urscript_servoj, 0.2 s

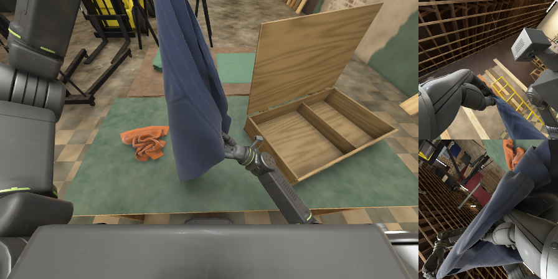R joints -6 24 -23 119 136 -42 79, 378 -26 346, 12 42 90, 24 87 -44, 0, tips 13 41 104, 20 37 104, 5 42 106, -8 36 47, -18 35 43. L joints 90 31 -48 82 164 -80 -47, 389 53 662, -46 -65 -61, 35 50 -80, 0, tips 12 -33 105, 18 -43 106, 3 -42 107, -10 -38 102, -23 -39 92. Torso joints 801. Base. Head 0 56. Camera 125 0 679, 56 0 -83, 0 -100 0
servoj([-0.1025, 0.4225, -0.4065, 2.0822, 2.3781, -0.7385, 1.3774]) # right
rq_move(255) # right
set_thumb([0.013, 0.041, 0.104]) # right
set_index([0.020, 0.037, 0.104]) # right
set_middle([0.005, 0.042, 0.106]) # right
set_ring([-0.008, 0.036, 0.047]) # right
set_little([-0.018, 0.035, 0.043]) # right
servoj([1.5728, 0.5486, -0.8310, 1.4391, 2.8615, -1.4028, -0.8241]) # left
rq_move(255) # left
set_thumb([0.012, -0.033, 0.105]) # left
set_index([0.018, -0.043, 0.106]) # left
set_middle([0.003, -0.042, 0.107]) # left
set_ring([-0.010, -0.038, 0.102]) # left
set_little([-0.023, -0.039, 0.092]) # left
set_torso([0.801])
set_base([0.000, 0.000, 0.0000])
set_head([-0.0007, 0.9770])

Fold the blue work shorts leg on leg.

servoj([-0.1380, 0.4696, -0.3563, 2.1257, 2.4188, -0.7520, 1.3845]) # right
set_thumb([0.021, 0.083, 0.071]) # right
set_index([0.011, 0.018, 0.091]) # right
set_middle([0.001, 0.017, 0.087]) # right
set_little([-0.018, 0.034, 0.043]) # right
servoj([1.5747, 0.5478, -0.8309, 1.4367, 2.8624, -1.4041, -0.8227]) # left
set_thumb([0.021, -0.079, 0.070]) # left
set_index([0.015, -0.016, 0.090]) # left
set_middle([0.005, -0.025, 0.096]) # left
set_little([-0.023, -0.040, 0.092]) # left
